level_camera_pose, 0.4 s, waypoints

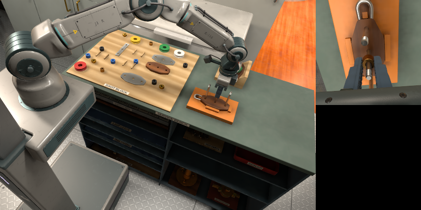R 311 691 674, 0 100 0, 41 0 91, 18. Base. Camera 1585, 6 76 65, 100 -7 0
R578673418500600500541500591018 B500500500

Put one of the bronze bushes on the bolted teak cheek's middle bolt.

R578682419501600499541500591029
